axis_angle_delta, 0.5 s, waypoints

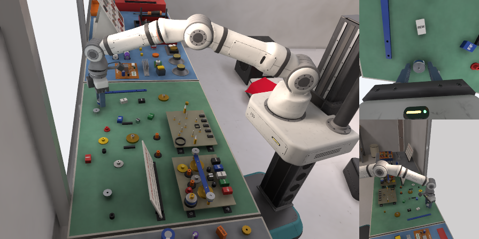R 728 -316 23, -1 0 -100, -8 100 0, 45. Base. Camera 852 659 730, -35 -69 -63, -92 37 10

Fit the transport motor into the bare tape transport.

position: 0.0 -0.1 0.0; gripper: 0.0
base: 0.0 0.0 0.0
